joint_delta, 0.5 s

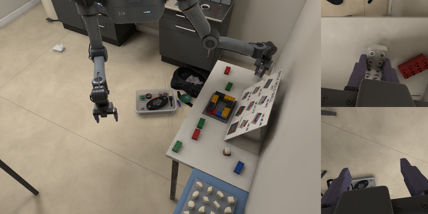R joints 7 0 -6 94 2 -101 4, 469 -205 77, 0 0 -100, 0 -100 0, 94. L joints 11 28 70 59 26 -88 39, 176 779 51, 0 1 -100, 68 74 1, 30. Torso joints 618. Base. Camera 1285 37 1193, -62 5 -79, 9 100 -1

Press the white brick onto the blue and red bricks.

L441368379742488392439470 B500500500
